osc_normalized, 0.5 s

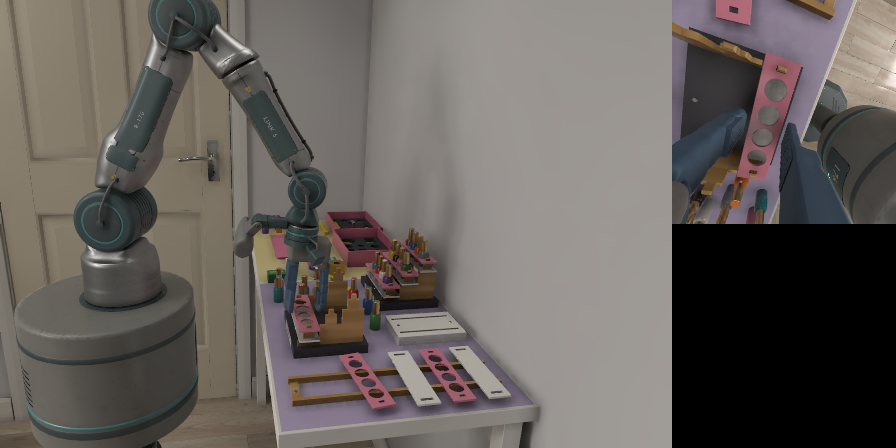R 315 -226 854, -11 4 -99, -92 36 11, 47. Base. Camera -150 -1065 1305, 54 80 -28, 83 -55 3

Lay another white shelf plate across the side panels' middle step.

[0.170, -0.252, 0.418, -0.009, 0.008, -0.001, -0.11, 0.000, 0.000, 0.000]
